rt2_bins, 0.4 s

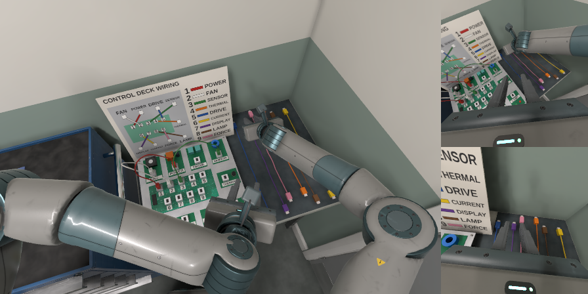R 866 -331 70, 75 17 -64, 22 -97 0, 28. L 525 -272 259, 69 -20 -69, -27 -96 0, 37. Base. Camera 335 -225 805, 49 2 -87, -4 -100 -5

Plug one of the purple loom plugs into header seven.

0 136 130 114 128 128 128 198 128 128 128 128 128 128 181 128 128 128
